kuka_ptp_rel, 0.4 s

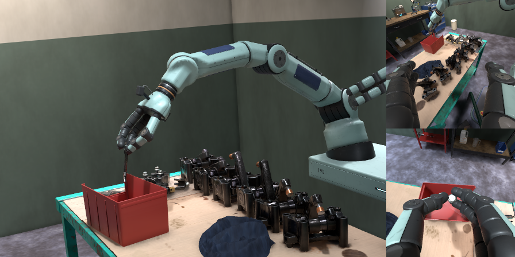R joints -23 58 -22 43 -16 45 83, 946 -77 238, 72 10 -69, 13 -99 0, 5, tips 0 -16 176, 15 11 178, -15 13 178. L joints 13 -22 -14 125 23 73 -34, 422 282 355, 57 -67 -47, -78 -62 -5, 152, tips 0 92 177, 15 -91 178, -15 -91 178. Torso joints 398. Camera 1452 1361 578, -43 -88 -20, -89 46 -8

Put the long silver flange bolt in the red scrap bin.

R: PTP_REL {A1 4.55, A2 7.40, A3 1.80, A4 -4.41, A5 2.11, A6 -2.33, A7 -1.40}
R: GRIP(0.0)
